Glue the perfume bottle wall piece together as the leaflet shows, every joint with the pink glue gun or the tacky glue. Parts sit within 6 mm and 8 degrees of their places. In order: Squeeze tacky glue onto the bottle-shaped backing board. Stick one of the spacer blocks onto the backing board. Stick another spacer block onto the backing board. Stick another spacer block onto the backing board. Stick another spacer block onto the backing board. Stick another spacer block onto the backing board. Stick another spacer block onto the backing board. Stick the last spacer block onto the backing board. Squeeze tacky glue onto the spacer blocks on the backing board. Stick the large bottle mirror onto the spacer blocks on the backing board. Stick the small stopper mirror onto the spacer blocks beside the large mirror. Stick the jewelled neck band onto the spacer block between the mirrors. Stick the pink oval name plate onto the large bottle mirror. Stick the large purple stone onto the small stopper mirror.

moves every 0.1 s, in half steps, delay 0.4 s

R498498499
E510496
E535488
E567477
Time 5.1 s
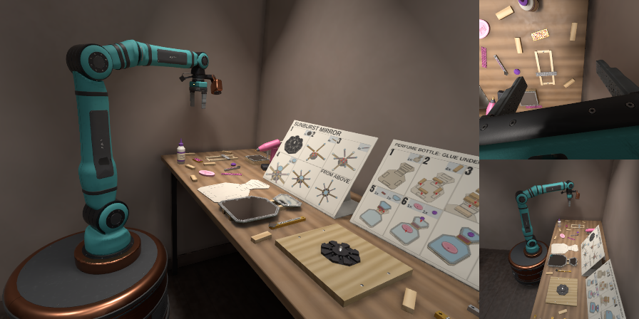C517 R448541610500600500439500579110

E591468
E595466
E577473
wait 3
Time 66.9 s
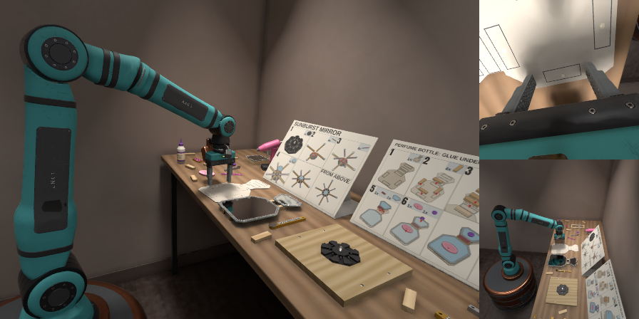C517 R487607501500600500419500441079

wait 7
R498486499
R501472498500502500500
R504450498500520500500
R511438498500540500500
R524438497500566500500
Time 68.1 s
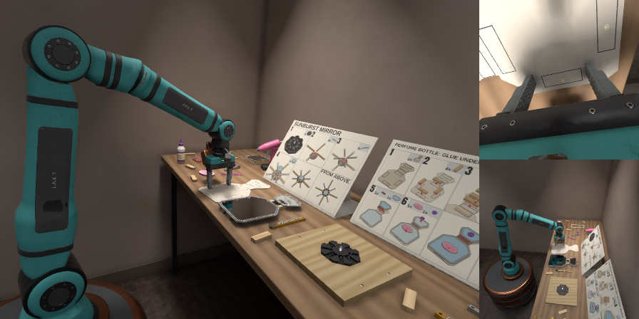C517 R487610501500600500419500441079

R537448497500586500500
R548464497500598500500
R554474498500602500500
R556484497500604500500
R558490495500604500500
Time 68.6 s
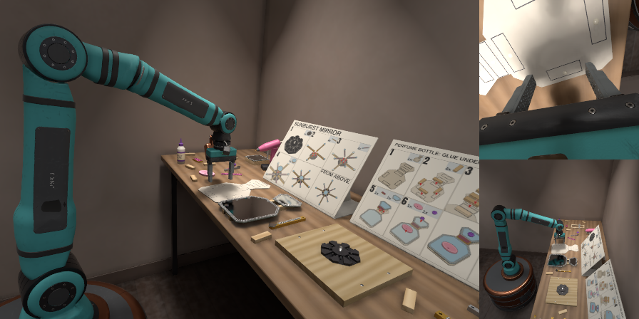C517 R489600501500600500408500461079

R556500495500604498500
R554508495500602498500
R546524497499600498500
R537536497500592500500
R523548497500566500500
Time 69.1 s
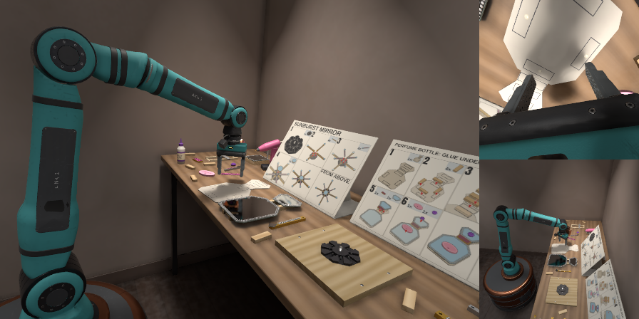C517 R500596501499600500404499530079

R511552497
R503546500
R498536499
R498526499
R498518499
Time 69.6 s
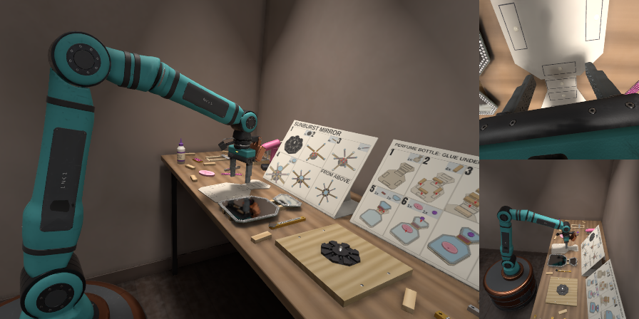C517 R508603500499600500438500579079

hold
hold
hold
hold
hold
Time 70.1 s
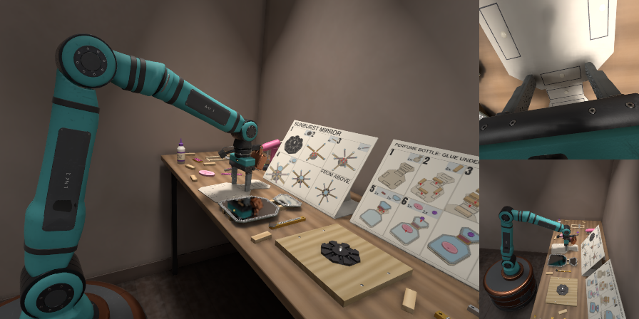C517 R508609500500600500441500581079

hold
R500500500500502500500
hold
R500498500
R498492499
R500480500
R502458501
R506438505
R522434518
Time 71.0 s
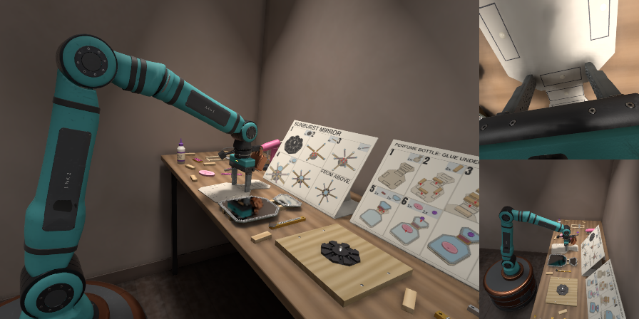C517 R508609501500600500442500581079

R538442532
R545460537
R540478534
R525488520
hold
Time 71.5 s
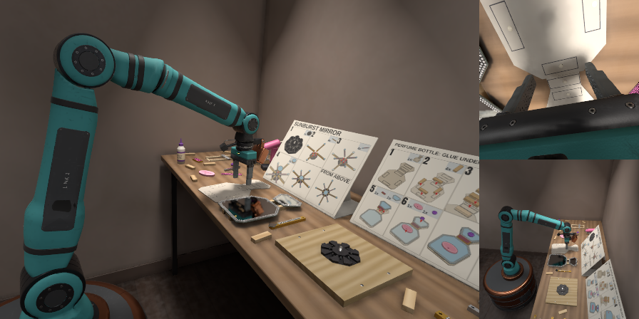C517 R511600503500600500442500581079

hold
hold
hold
hold
hold
